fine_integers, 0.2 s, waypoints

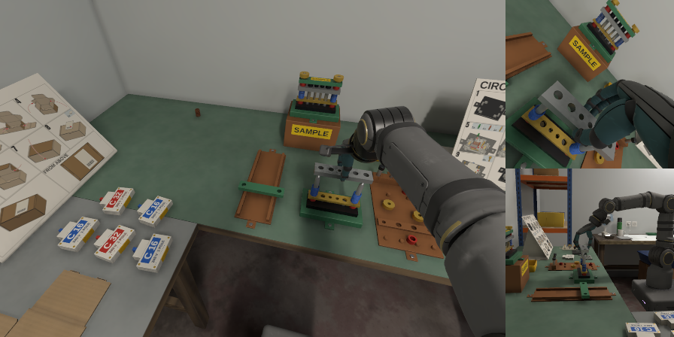R 469 65 948, -1 0 -100, 100 -1 -1, 27, tips 12 19 104, 18 57 105, 4 58 105. Base. Camera 20 178 1345, 71 17 -69, 23 -97 0
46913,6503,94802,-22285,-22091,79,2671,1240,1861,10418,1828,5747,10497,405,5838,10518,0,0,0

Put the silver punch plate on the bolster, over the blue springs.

46943,6502,94919,-22244,-22073,88,1207,1431,3830,9839,1753,4496,10119,333,5057,10226,26,35,10
